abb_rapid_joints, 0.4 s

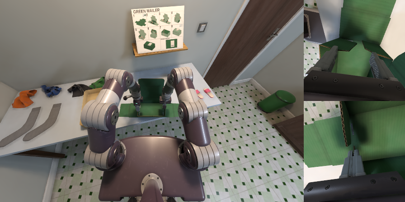R joints -11 63 3 95 0 17 10, 480 -110 850, 3 0 -100, -2 100 0, 2. L joints -10 38 39 77 1 29 -80, 455 118 887, -5 0 -100, 100 1 -5, 80. Torso joints 789. Base. Head 0 57. Camera 9 0 1651, 54 0 -84, 0 -100 0
T_ROB_R: MoveAbsJ [-10.7,63.1,2.6,95.4,-0.3,17.3,9.8], vmax, fine, tool0;
T_ROB_R: g_MoveTo 2.2;
T_ROB_L: MoveAbsJ [-10.0,38.4,38.8,76.5,0.7,28.9,-80.3], vmax, fine, tool0;
T_ROB_L: g_MoveTo 79.7;
Set_torso [788.9];
Set_base [0.0,0.0,0.0];
Set_head [0.1,57.1];

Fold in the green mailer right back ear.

T_ROB_R: MoveAbsJ [-10.6,65.1,2.1,93.1,0.4,19.4,8.7], vmax, fine, tool0;
T_ROB_R: g_MoveTo 0.0;
T_ROB_L: MoveAbsJ [-9.7,43.1,37.3,72.2,0.7,30.3,-80.6], vmax, fine, tool0;
Set_torso [787.8];
Set_base [0.1,0.0,0.0];
Set_head [0.2,57.1];
